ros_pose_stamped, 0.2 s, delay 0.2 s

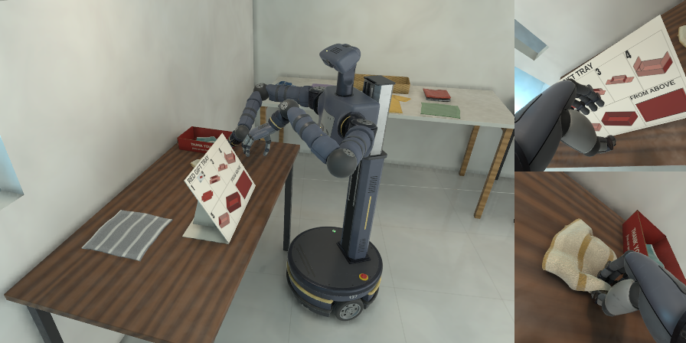R 572 -280 798, 7 -6 -100, 74 -66 10, 7, tips 16 42 122, 20 63 125, 4 64 125, -12 60 122, -28 62 109. L 479 157 1055, 10 -2 -99, -97 23 -10, 52, tips 15 -13 124, 21 -80 125, 4 -80 126, -13 -81 122, -27 -83 110. Base. Camera 753 1405 1703, -19 -85 -50, -97 22 -1
right_pose: {position: {x: 0.5720, y: -0.2801, z: 0.7983}, orientation: {x: 0.912, y: 0.408, z: 0.020, w: 0.043}}
right_gripper: {position: 0.0072}
right_thumb: {thumb_x: 0.0164, thumb_y: 0.0417, thumb_z: 0.1221}
right_index: {index_x: 0.0205, index_y: 0.0634, index_z: 0.1250}
right_middle: {middle_x: 0.0039, middle_y: 0.0644, middle_z: 0.1252}
right_ring: {ring_x: -0.0123, ring_y: 0.0598, ring_z: 0.1220}
right_little: {little_x: -0.0280, little_y: 0.0619, little_z: 0.1094}
left_pose: {position: {x: 0.4790, y: 0.1565, z: 1.0546}, orientation: {x: -0.620, y: 0.783, z: -0.041, w: 0.033}}
left_gripper: {position: 0.0519}
left_thumb: {thumb_x: 0.0150, thumb_y: -0.0132, thumb_z: 0.1245}
left_index: {index_x: 0.0210, index_y: -0.0800, index_z: 0.1254}
left_middle: {middle_x: 0.0039, middle_y: -0.0802, middle_z: 0.1258}
left_ring: {ring_x: -0.0129, ring_y: -0.0805, ring_z: 0.1215}
left_little: {little_x: -0.0274, little_y: -0.0828, little_z: 0.1096}
base: {forward: 0.0000, left: 0.0000, turn_left: 0.000}

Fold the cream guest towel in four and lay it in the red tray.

right_pose: {position: {x: 0.5710, y: -0.2803, z: 0.7997}, orientation: {x: 0.912, y: 0.409, z: 0.017, w: 0.041}}
right_gripper: {position: 0.0000}
right_thumb: {thumb_x: 0.0164, thumb_y: 0.0517, thumb_z: 0.1183}
right_index: {index_x: 0.0206, index_y: 0.0530, index_z: 0.1223}
right_middle: {middle_x: 0.0038, middle_y: 0.0580, middle_z: 0.1233}
right_ring: {ring_x: -0.0123, ring_y: 0.0581, ring_z: 0.1220}
right_little: {little_x: -0.0271, little_y: 0.0595, little_z: 0.1094}
left_pose: {position: {x: 0.4794, y: 0.1561, z: 1.0545}, orientation: {x: -0.621, y: 0.782, z: -0.041, w: 0.034}}
left_gripper: {position: 0.0521}
left_thumb: {thumb_x: 0.0152, thumb_y: -0.0130, thumb_z: 0.1245}
left_index: {index_x: 0.0211, index_y: -0.0797, index_z: 0.1254}
left_ring: {ring_x: -0.0129, ring_y: -0.0807, ring_z: 0.1215}
left_little: {little_x: -0.0273, little_y: -0.0828, little_z: 0.1096}
